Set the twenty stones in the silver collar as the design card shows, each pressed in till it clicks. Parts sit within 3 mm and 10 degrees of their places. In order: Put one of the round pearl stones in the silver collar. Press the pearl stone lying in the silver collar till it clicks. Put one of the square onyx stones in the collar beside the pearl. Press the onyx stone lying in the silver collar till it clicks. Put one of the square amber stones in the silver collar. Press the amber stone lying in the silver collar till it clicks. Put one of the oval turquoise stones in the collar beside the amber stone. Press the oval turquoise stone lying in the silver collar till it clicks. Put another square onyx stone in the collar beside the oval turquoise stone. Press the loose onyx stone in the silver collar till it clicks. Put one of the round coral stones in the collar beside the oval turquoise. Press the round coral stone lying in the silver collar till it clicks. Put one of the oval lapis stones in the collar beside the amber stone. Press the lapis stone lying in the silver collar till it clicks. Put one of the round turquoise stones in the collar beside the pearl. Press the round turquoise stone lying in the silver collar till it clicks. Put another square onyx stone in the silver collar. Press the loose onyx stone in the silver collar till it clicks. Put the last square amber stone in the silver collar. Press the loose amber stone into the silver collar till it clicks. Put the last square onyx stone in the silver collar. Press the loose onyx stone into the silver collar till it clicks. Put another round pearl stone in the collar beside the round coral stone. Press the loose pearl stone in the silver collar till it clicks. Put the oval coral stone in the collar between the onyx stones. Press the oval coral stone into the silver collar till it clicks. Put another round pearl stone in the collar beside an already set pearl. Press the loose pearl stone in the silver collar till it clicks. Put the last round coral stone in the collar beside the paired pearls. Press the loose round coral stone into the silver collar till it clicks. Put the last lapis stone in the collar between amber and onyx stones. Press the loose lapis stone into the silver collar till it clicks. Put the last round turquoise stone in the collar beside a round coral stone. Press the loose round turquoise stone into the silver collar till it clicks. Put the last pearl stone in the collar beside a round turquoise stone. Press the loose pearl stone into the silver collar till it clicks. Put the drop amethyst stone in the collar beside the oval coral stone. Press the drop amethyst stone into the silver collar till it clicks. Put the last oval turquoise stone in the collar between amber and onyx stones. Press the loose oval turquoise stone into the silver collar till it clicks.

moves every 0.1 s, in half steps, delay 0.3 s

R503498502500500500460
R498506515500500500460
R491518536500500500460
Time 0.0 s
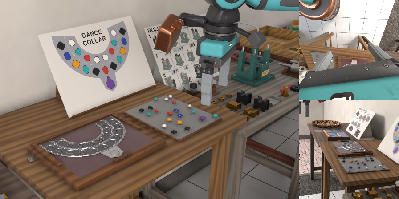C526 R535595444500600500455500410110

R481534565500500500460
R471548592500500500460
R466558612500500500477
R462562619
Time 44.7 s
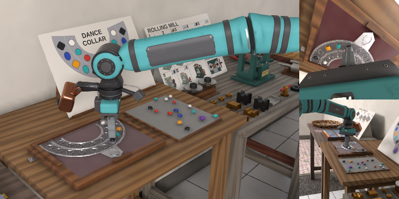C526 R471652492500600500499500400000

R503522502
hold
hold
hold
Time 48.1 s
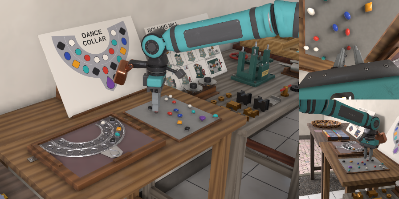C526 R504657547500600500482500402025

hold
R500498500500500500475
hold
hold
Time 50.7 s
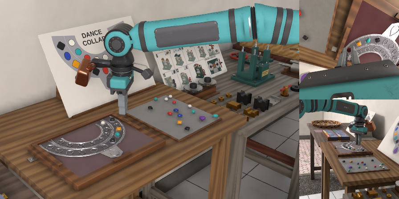C526 R478645517501600500483500402012

R484532479
R495528493
R499524497
R503518499
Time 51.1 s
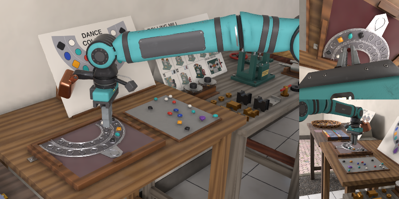C526 R466650504501600500483500402012

R503512499
hold
R502500501
hold
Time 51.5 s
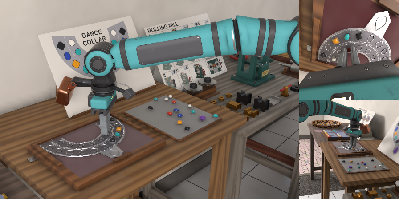C526 R465655503500600500483500402012

hold
hold
hold
R502498504
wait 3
R503498502502500501510
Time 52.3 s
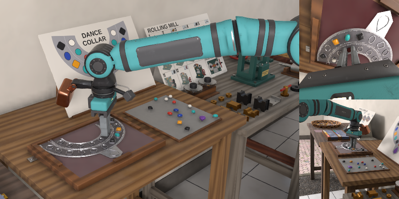C526 R465656503500600500483500402012

R503498502502500501507
hold
hold
R502494501
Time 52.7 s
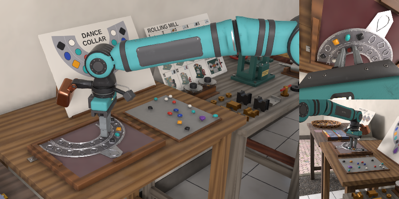C526 R465656503500600500482500402022

R502482501
R502470501
R503472502
hold
R503492499
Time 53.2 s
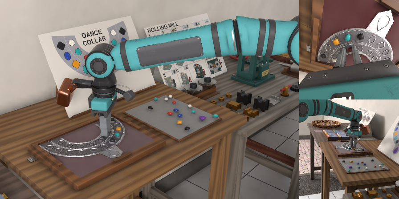C526 R465655503500600500482500402019

R503496499
R503496499500500500481
hold
hold
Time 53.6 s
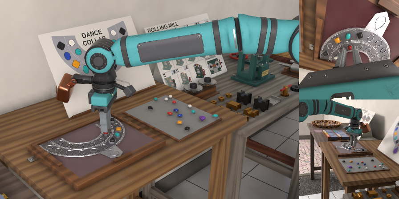C526 R466652503500600500482500402019

hold
R502504501
R502514501
R502522501
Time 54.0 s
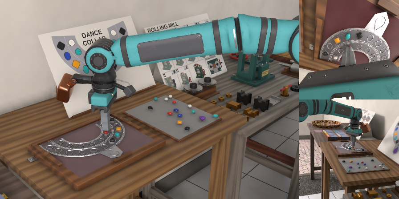C526 R466652503500600501482501402000

R502524501
R502520501
R502520501
hold
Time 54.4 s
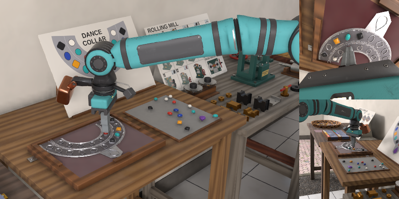C526 R466654503500600501482500402000

hold
R502498501
R505476503498500499524
R523462513500496500500
R547452527500490500500
R577456546500484500500
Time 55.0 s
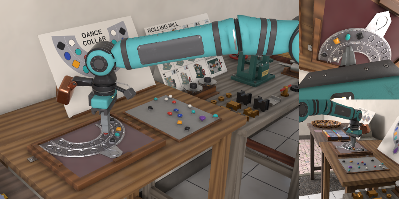C526 R466654503500600500482500402000

R601466562500478500500
R616476571500476500500
R623484575500474500500
R624492573500474500500
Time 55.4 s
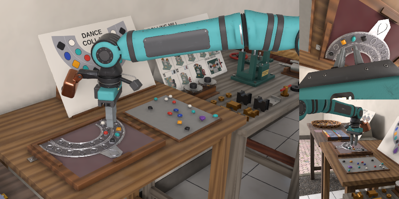C526 R472648507500600500487500401024

R623500575500474500500
R623506575500474500500
R623512575500474500500
R618522572500476500500
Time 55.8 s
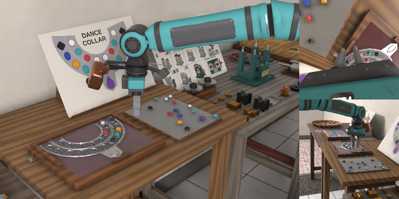C526 R491645519500600500502500400024

R608530566501478498500
R586536551501480498500
R563536536501484498500
R536524521
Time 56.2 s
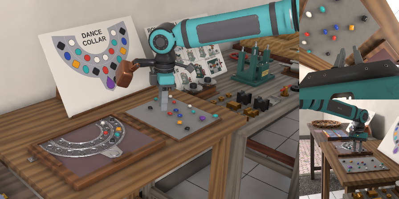C526 R509647530500600500516500401024

hold
hold
hold
hold
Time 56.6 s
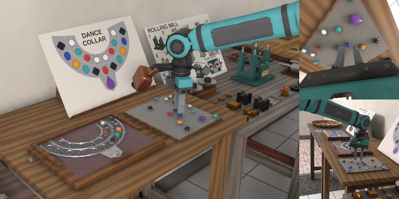C526 R523653539500600499527500404024

hold
hold
R501498498
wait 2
R501514498
R501528498
R501530498
R503522499
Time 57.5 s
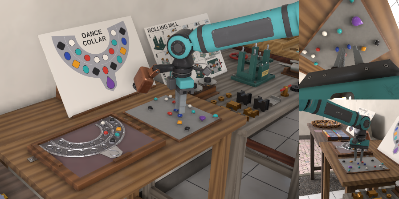C526 R524654539500600500527500404024

hold
R503502499
hold
R501498498502500501476
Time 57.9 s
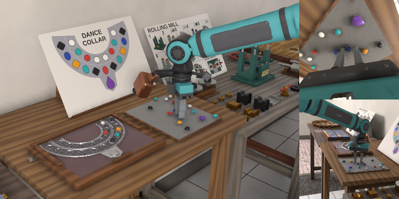C526 R524659539501600500527500404024

hold
hold
hold
R503494499
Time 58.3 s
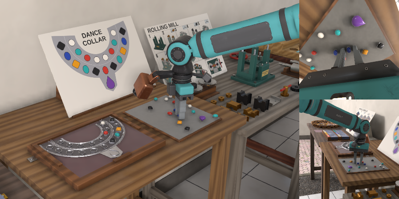C526 R524659539500600500527500404023

R503478499
R503462499
R502464501
hold
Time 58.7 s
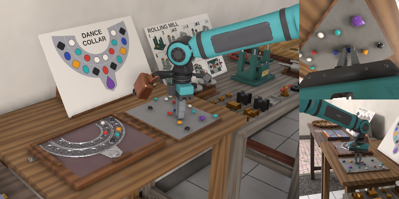C526 R524659539500600501527500404011

hold
hold
hold
R484480491500512500500
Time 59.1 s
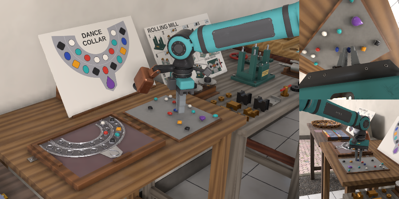C526 R524654539500600501527501404011

R464462482500528500500
R428450468500548500500
R401450455499562502500
R382462449499570502500
R373474444499574502500
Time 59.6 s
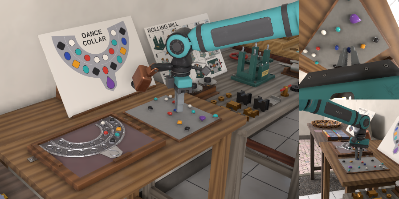C526 R522652538500600500521500402011

R371486443500574500500
R371496443500574500500
R379506445500570500500
R390514451499564502500
